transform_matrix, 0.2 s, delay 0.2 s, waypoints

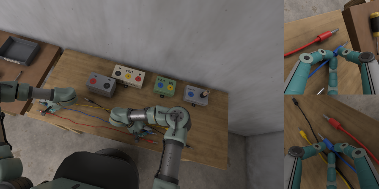R 393 -159 19, 0 -68 -73, 0 73 -68, 18, tips 0 -23 146, 13 7 148, -13 7 148. L 391 422 16, -13 67 -73, -13 72 68, 10, tips 0 23 147, 7 0 143, -8 -1 143. Base. Camera 232 -69 898, 39 -1 -92, 24 -96 11
right matrix: -1.000 -0.003 0.005 0.393 -0.005 0.732 -0.682 -0.159 -0.002 -0.682 -0.732 0.019; gripper: 0.018; thumb: 0.000 -0.023 0.146; index: 0.013 0.007 0.148; middle: -0.013 0.007 0.148
left matrix: -0.983 -0.133 -0.130 0.391 -0.186 0.719 0.670 0.422 0.005 0.682 -0.731 0.016; gripper: 0.010; thumb: 0.000 0.023 0.147; index: 0.007 0.000 0.143; middle: -0.008 -0.001 0.143
base: 0.000 0.000 0.000

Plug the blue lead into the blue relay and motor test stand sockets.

right matrix: -1.000 -0.007 0.004 0.393 -0.008 0.738 -0.674 -0.160 0.001 -0.674 -0.739 0.016; gripper: 0.000; thumb: 0.000 -0.022 0.146; index: -0.004 -0.002 0.137; middle: 0.004 -0.002 0.137
left matrix: -0.983 -0.131 -0.128 0.391 -0.183 0.727 0.662 0.422 0.007 0.675 -0.738 0.017; gripper: 0.006; index: -0.007 0.001 0.136; middle: 0.005 0.000 0.137
